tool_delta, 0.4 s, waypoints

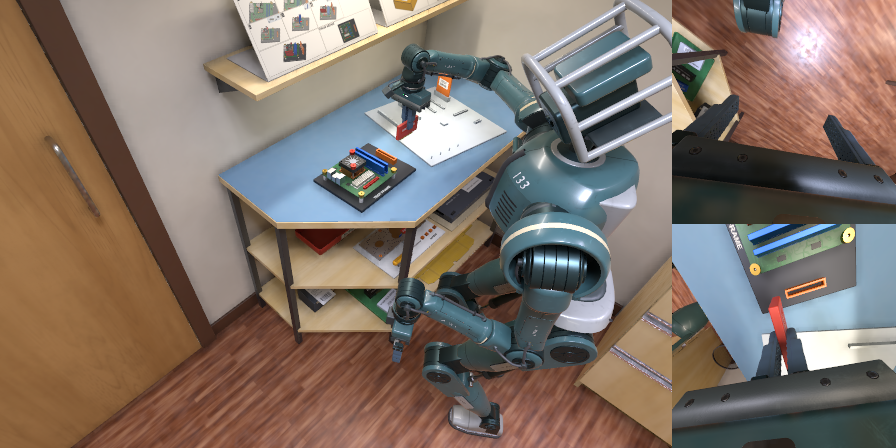R 209 734 1106, 1 100 0, -67 0 74, 9. L 158 1027 541, 0 100 0, -31 0 -95, 110. Base. Camera 1697, -1 73 68, 100 2 0

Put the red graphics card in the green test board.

R644480492500500492491 L500500500500500500500
